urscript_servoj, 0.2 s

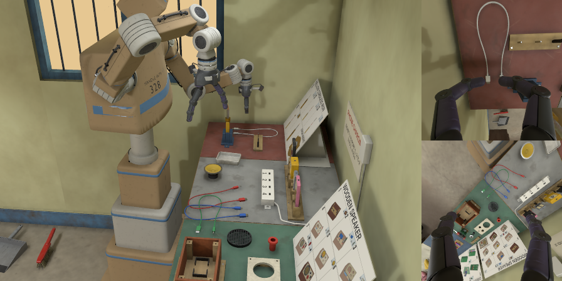R joints 145 31 -116 107 -84 44 107, 342 -259 1251, 0 0 -100, 64 77 0, 126, tips 0 -74 146, 0 74 147. L joints 21 12 26 89 10 -109 58, 385 489 914, 7 0 -100, 10 -99 0, 22, tips 0 19 130, 0 -19 131. Torso joints 614. Base. Camera 616 -1540 1854, -18 86 -48, 98 20 -1
servoj([2.5240, 0.5459, -2.0161, 1.8631, -1.4601, 0.7766, 1.8743]) # right
rq_move(0) # right
set_thumb([0.000, -0.074, 0.146]) # right
set_index([0.000, 0.074, 0.147]) # right
servoj([0.3623, 0.2156, 0.4566, 1.5561, 0.1740, -1.9087, 1.0108]) # left
rq_move(211) # left
set_thumb([0.000, 0.019, 0.130]) # left
set_index([0.000, -0.019, 0.131]) # left
set_torso([0.614])
set_base([0.000, 0.000, 0.0000])

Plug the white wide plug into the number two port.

servoj([0.3957, 0.2872, 0.3669, 1.3272, 0.1558, -1.9352, 1.0670]) # left
set_thumb([0.000, 0.020, 0.130]) # left
set_base([0.000, 0.000, 0.0002])
